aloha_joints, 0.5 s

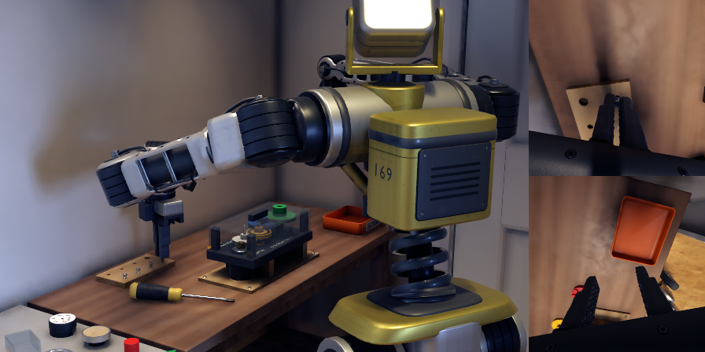R joints 92 22 -89 40 -90 93 -126, 613 -241 187, 0 0 -100, -57 -82 0, 46. L joints 64 35 -70 73 -112 87 134, 529 230 36, 0 0 -100, -99 -17 0, 8. Torso joints 378. Base. Camera -1038 776 600, 87 -44 -24, -45 -89 0
[1.110, 0.609, -1.223, 1.266, -1.948, 1.524, 2.340, 0.07, 1.608, 0.380, -1.556, 0.706, -1.569, 1.615, -2.204, 0.42, 0.378, 0.000, 0.000, 0.000]

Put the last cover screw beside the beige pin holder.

[1.101, 0.604, -1.227, 1.256, -1.953, 1.510, 2.335, 0.00, 1.608, 0.380, -1.556, 0.706, -1.569, 1.615, -2.204, 0.42, 0.378, 0.000, 0.000, 0.000]
